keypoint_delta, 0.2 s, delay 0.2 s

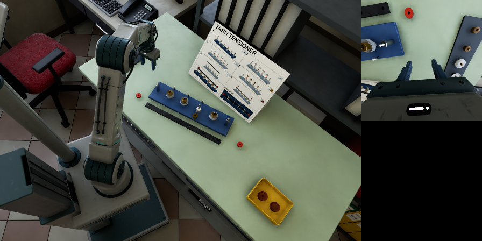R -91 943 783, 0 100 0, -86 0 51, 52. Base. Camera 1040, 7 89 45, 100 -7 0

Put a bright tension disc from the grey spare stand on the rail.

R432513579501500503499500499 B500500500
